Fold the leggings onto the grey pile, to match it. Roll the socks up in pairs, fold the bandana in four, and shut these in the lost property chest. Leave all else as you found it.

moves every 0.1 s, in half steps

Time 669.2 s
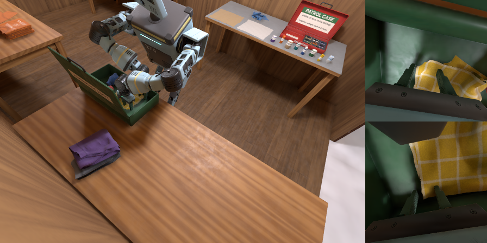C554 R450732465494600495418498558042e393640497 L430733442499600498420501560054e499650424

hold
hold
L503502500500502500496
R499502499 L504504498
L504504498500500500495
L506502497
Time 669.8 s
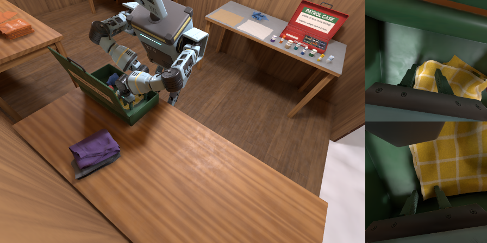C554 R450733465494600495418498558042e393640497 L430733442499600499420500560046e500650424

R500502500 L505502494499500499496
L505504494
L504504496499500499496
L506504497
R500502500 L507502496500500500496
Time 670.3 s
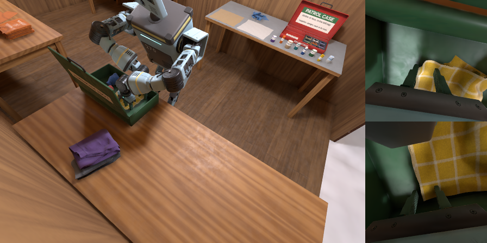C554 R450733465494600495418498558042e393640497 L431733442499600498420500561035e501650424

L507504496
L504504496499500499497
hold
hold
hold
R501502499 L501504499500500500500
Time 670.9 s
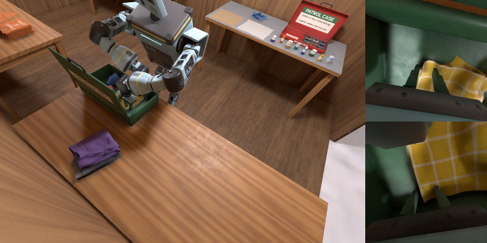C554 R450733465494600495418498558042e393641497 L432733441499600498420500561032e502650424

R501504499503500500500 L501504499503500503500
R499504499 L501504499504498504503
R500504500503498500500 L501504499504498504500
R500504500503498500500 L500504500
L500504500501500501497
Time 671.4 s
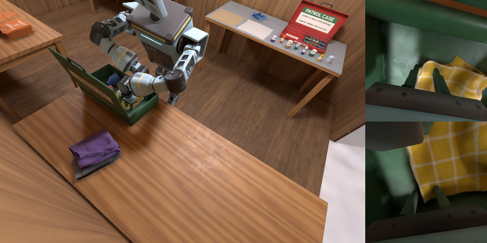C554 R450733465494600498418496557042e393641497 L432733441496600501420496560035e504651423

hold
L499506501
hold
L499504501
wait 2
R500504500500500500494 L499504501500500500497
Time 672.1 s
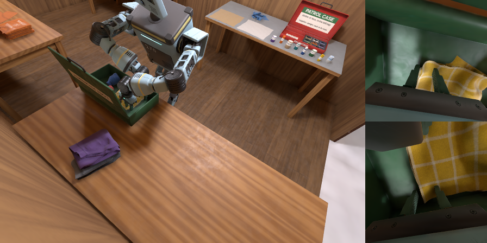C554 R450733465494600498418496557042e393641497 L432733441496600501420496560032e504651423

R499504501501502501500 L499504501501500501500
R499504501501502501494 L499504501501500501497
L500506500501500501500
R497504500501500501494 L499506501501502501495
R496504502 L497504503503500503500
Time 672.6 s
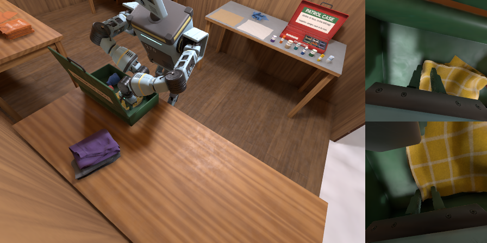C554 R450733465493600499418495558025e394641497 L432733441495600502420495560023e505651423

R496504502501500501494 L497504503503500503496
R496506502502500504500 L497504503503500503500
R499504501502500504494 L497504503502500504494
R496504502503500503500 L496504504503500506500
R494504503504500504494 L497506503504500504494
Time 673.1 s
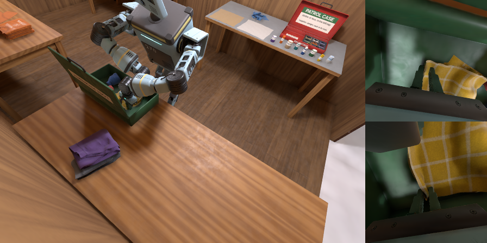C554 R449733465491600500419492558012e395641496 L432733441492600503421492560010e506652422

R494506503504500507500 L494506503504500504500
R496504502504500507494 L493504504504500507500
R494504503503500506494
R494506503503500503495
R494506503501500501500 L493502504
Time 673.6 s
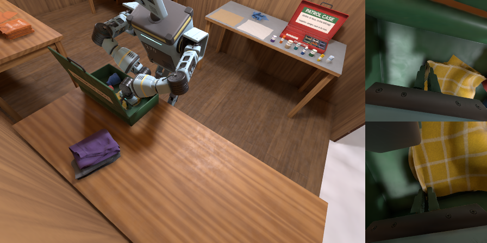C554 R449733466487599503419488558011e397641496 L432733441490599505421489560008e508652422

R494504503
L496504502501500501495
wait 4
R496506502
hold
hold
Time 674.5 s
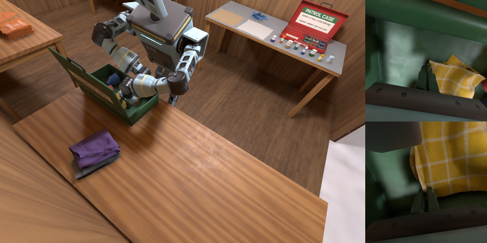C554 R449733466487599503419488558010e397641496 L431733442489599506421488560003e508653422

R494494503499500499500 L499494501496498496500
R495484506496498499500 L496484502493498490500
R497476503494498497500 L496474502490498488500
R497474503496498496500 L496472502490496488500
R496472502496500496500 L497472503494498492500
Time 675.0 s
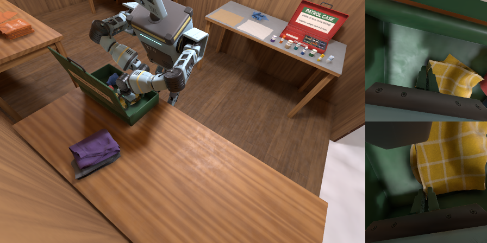C554 R448729466489599499418492557010e393638498 L431728442497600499419498559003e502648423

R496472504496500496500 L493472504500498494500
R495472506497500497500 L492472506
R493472504497500497500 L492474506
R492472506497500497500 L493472504
R490472507497500497500 L492470506501498499500
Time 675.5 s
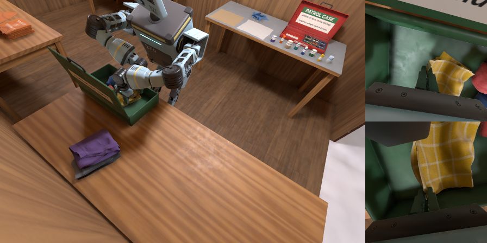C554 R446721468492600496418496557010e389633501 L429721443499600499419500558003e500645424

R489470509496500496500e484472518 L490470507
R490472507e485474516 L489472506
R493482504499500499500 L493482504
hold
hold
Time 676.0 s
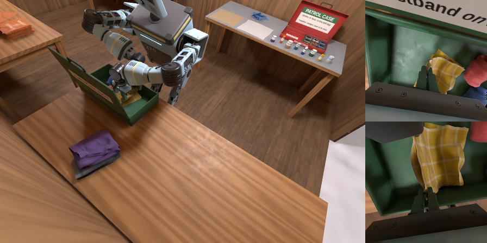C554 R444716469494600493418499557010e385629504 L427715445500600500418500558003e499642425

hold
hold
hold
R490480507 L489482509
R482462513 L478462515
R479452516 L474452519
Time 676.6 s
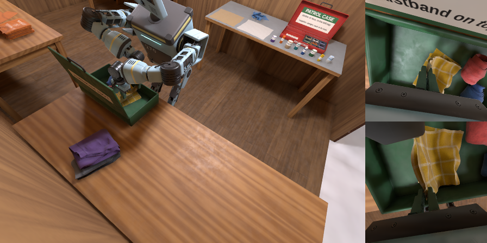C554 R443712470494600493418499557010e383626506 L425712446500600500418500558003e497640426

R482454516 L475454518
R485454513500500500500 L479454513501498501500
R486454509 L482454513
R489456509 L485454510
R492456509e491472522 L488456510e488472510
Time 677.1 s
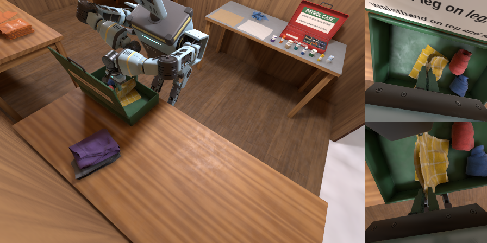C554 R439699474494600493418499557010e378620512 L419699450500600501418499557003e493635429

R495456506499502499500e494472521 L492456506
R496456504e494478519 L494456503
R499456501e498480514 L499456501
R501454499 L501454499
R504456498 L504454496
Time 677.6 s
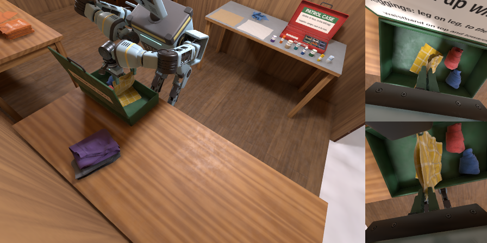C554 R438687475495600492419500558010e377613517 L418687451499600500418499557003e493628431

R506454497 L507454496
R507454496 L507454496
R510454495499500501500 L508454494
R511456494 L511456491
R510458493 L512456493
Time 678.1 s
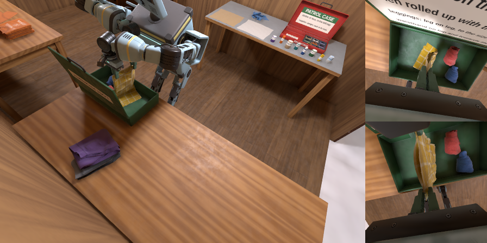C554 R440675474494600492418500558010e379609519 L421675450500600500418499557003e496623432

R510460493e514478505 L512458493
R510460493 L512460490
R512462493499500501500 L514462491
R512466493 L514466491
R514468491 L514468491
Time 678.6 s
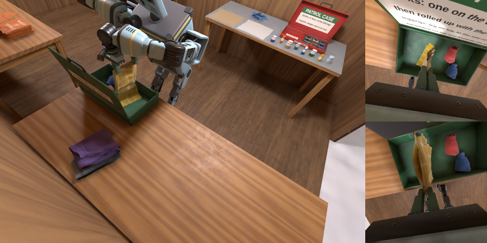C554 R443664472494599491418500558010e383604520 L424664448499600500418499557003e499618432

R514470491 L515470490
R514472491 L515472490501500499500
R515474490 L517472488
R517474488 L518474487501500499500
R519474488e518502487 L521476487
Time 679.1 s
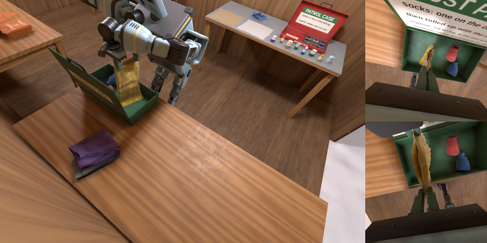C554 R447657469494599491418500558010e387601518 L429657445500600501418499557003e503615432

R521476487e516512480 L522476485501500499500
R521480487 L522478485501500499500
R522480485 L522478482
R524480484 L524480484501500499500
R524482484 L525482482
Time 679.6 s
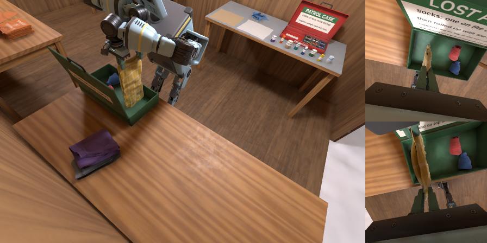C554 R452651465494599492418500558010e393602514 L435651441501600503418500557003e509614431

R522486485 L524486484501500499500
R514492491 L514492491
R506496497 L506496497
hold
hold
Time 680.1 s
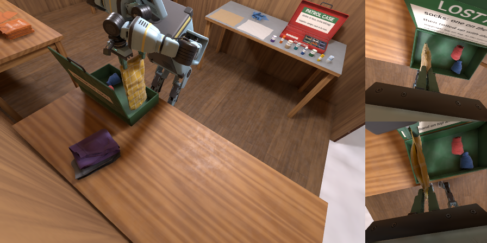C554 R456649463494599491418500558010e397602513 L438649438502600503418500557003e511614430

hold
hold
hold
hold
hold
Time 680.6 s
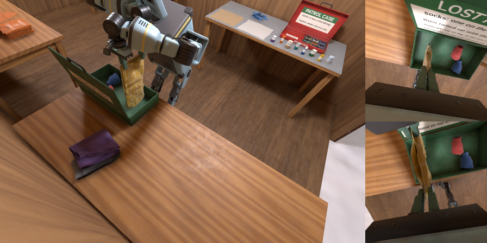C554 R456649463494599491418500558010e397602513 L438649438502600503418500557003e511614430

hold
hold
hold
hold
hold
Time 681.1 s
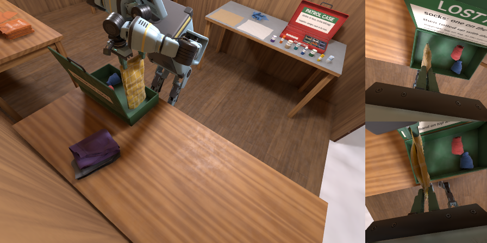C554 R456649463494599491418500558010e397602513 L438649438502600503418500557003e511614430

hold
hold
hold
hold
hold
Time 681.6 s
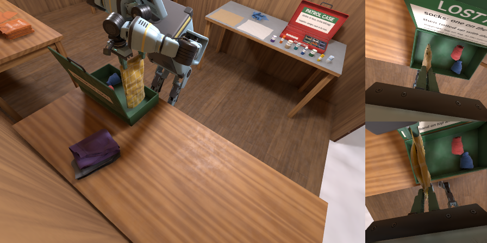C554 R456649463494599491418500558010e397602513 L438649438502600503418500557003e511614430

hold
hold
hold
hold
hold
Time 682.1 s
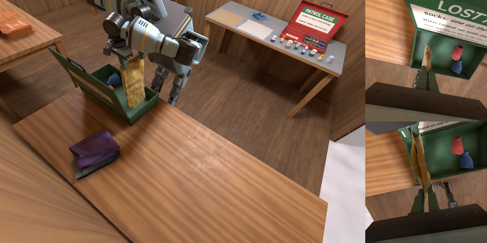C554 R456649463494599491418500558010e397602513 L438649438502600503418500557003e511614430

hold
hold
R518500487 L516500485
R535502475 L533500473499500501500e538500492
R540502472 L539502470e541500492
R535502475 L533502476499500501500
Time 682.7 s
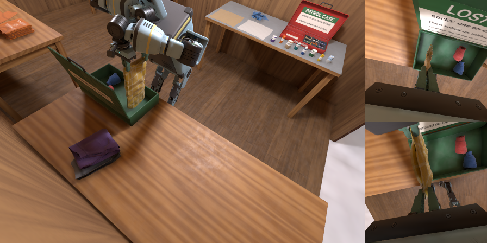C554 R461649459494599492418500558010e403603509 L444649434501600503418499557003e517614429

R522502482 L522502482
R512504490499498499500 L512504490
R504508496 L505510494499500499500
R500514500 L501516499
R499520501 L499520501
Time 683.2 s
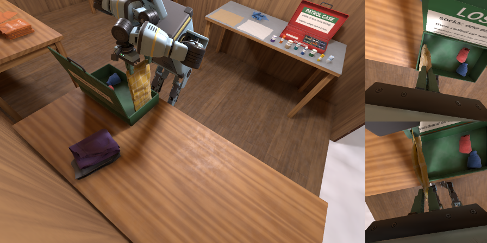C554 R464651457494599491418501557010e406604507 L447651432501600502418500557003e521615428

R497522503 L496522502
R495520506 L494518503
R490516507 L490514507
R486512512 L485512510
R481510515e479496511 L479512513
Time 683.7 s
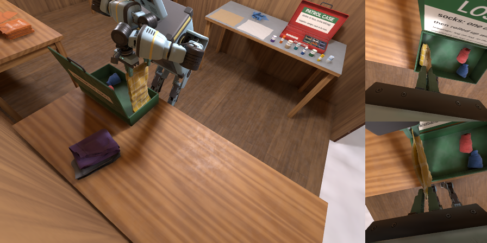C554 R462656458494599491418501557010e403606507 L445655433501600502418500557003e519617427

R476508516 L476510516
R475510518 L475510518
R475512518 L475510518
R475514518 L475512518
R475514518 L475516518
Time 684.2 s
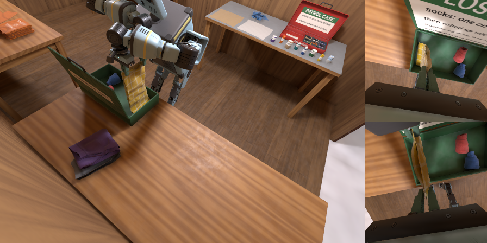C554 R456659463494599491418501557010e395606511 L438658438501600502418500557003e513617428

R475518518 L475520518
R475522518 L474522516
R474524519 L472524518499500501500
R474526519 L474526519
R472528521e474504514 L472528521
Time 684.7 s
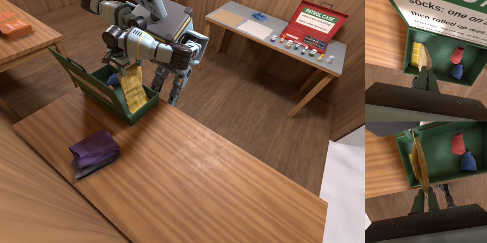C554 R449665467494599491418501557010e387608513 L431664443501600501418500557003e506619429

R472530521 L474530519
R472530521 L472532521
R472532521 L472532521
R472530521 L471530519
R472530521 L472530518
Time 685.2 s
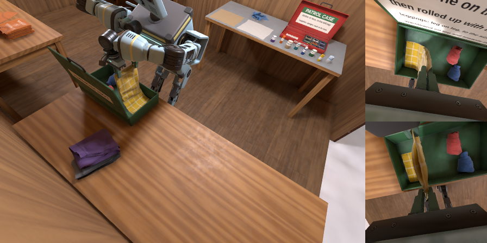C554 R441673473494599491418501557010e379610517 L424673448501600501418500557003e498623430

R474530519 L474532519e472510509
R474530519 L474530519e473506511
R474528519 L474530519
R474530519 L471530519
R472534521 L472534518
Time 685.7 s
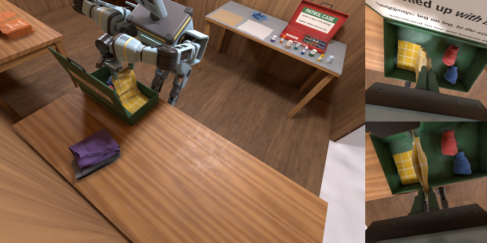C554 R434681478494599491418500557010e372614521 L416681453501600501418500557003e491626433

R472532521 L474532519
R474530519 L474532519
R474530519e479510519 L474532519
R474532519 L474530519
R475530518 L475530518
